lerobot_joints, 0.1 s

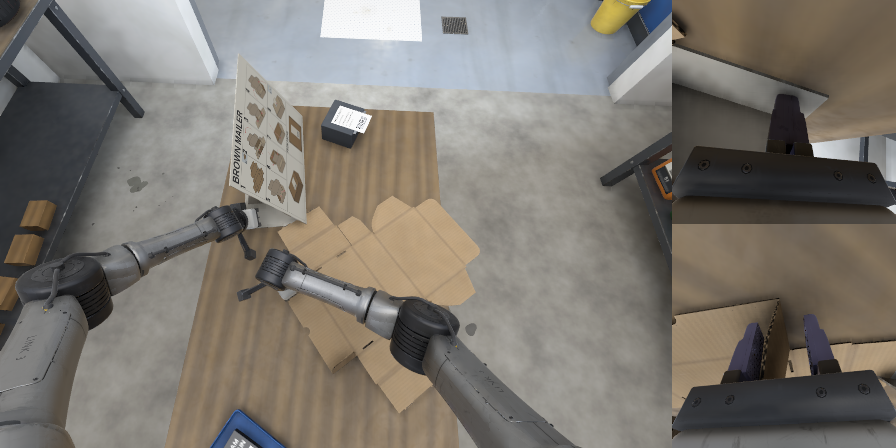R joints 34 -9 -79 62 32 -78 121, 370 145 840, 0 1 -100, 78 63 1, 40. L joints 46 36 -90 66 37 -29 69, 569 282 822, 48 -10 -87, -13 97 -18, 0. Torso joints 545. Base. Head 3 68. Camera 217 4 1669, 38 2 -93, 6 -100 0
{"right_j1.pos": 33.6, "right_j2.pos": -8.5, "right_j3.pos": -78.9, "right_j4.pos": 61.5, "right_j5.pos": 32.0, "right_j6.pos": -78.5, "right_j7.pos": 121.1, "right_grip.pos": 43, "left_j1.pos": 45.6, "left_j2.pos": 36.3, "left_j3.pos": -89.5, "left_j4.pos": 65.7, "left_j5.pos": 37.4, "left_j6.pos": -28.6, "left_j7.pos": 69.3, "left_grip.pos": 0, "t1.pos": 545.0, "forward.pos": 0.0, "left.pos": 0.0, "turn_left.pos": 0.0, "pan.pos": 3.3, "tilt.pos": 67.8}

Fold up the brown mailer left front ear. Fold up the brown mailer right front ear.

{"right_j1.pos": 33.2, "right_j2.pos": -8.2, "right_j3.pos": -78.9, "right_j4.pos": 61.4, "right_j5.pos": 31.8, "right_j6.pos": -78.0, "right_j7.pos": 120.9, "right_grip.pos": 0, "left_j1.pos": 44.5, "left_j2.pos": 34.5, "left_j3.pos": -89.5, "left_j4.pos": 62.5, "left_j5.pos": 36.2, "left_j6.pos": -27.2, "left_j7.pos": 69.6, "left_grip.pos": 0, "t1.pos": 543.1, "forward.pos": 0.1, "left.pos": 0.0, "turn_left.pos": 0.0, "pan.pos": 3.3, "tilt.pos": 67.8}
